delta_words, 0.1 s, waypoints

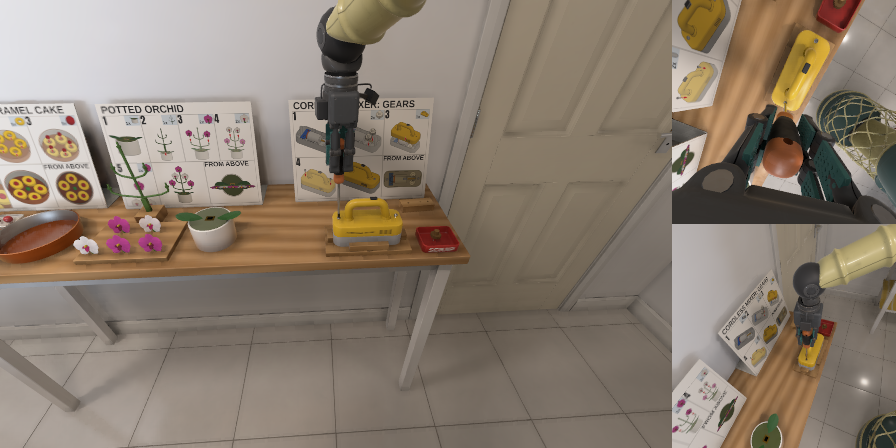R 7 278 593, -2 100 0, 21 0 -98, 31. Camera 516, 0 61 79, 100 0 0

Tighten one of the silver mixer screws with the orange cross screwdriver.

R down 6 away 1 cw 28 tipright 1 close 9
